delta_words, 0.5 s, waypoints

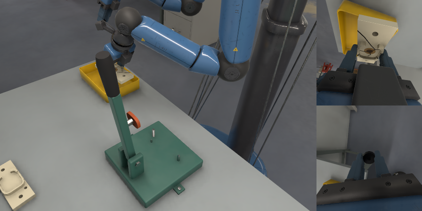R -255 457 1127, -44 90 7, 52 19 83, 27. L -156 477 742, -33 89 32, -69 0 -72, 55. Base. Camera 590, 0 66 75, 100 -1 0

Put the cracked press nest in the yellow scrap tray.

R right 1 up 1 tipaway 0 close 3 L right 1 up 1 tipaway 0 close 10 B524508421
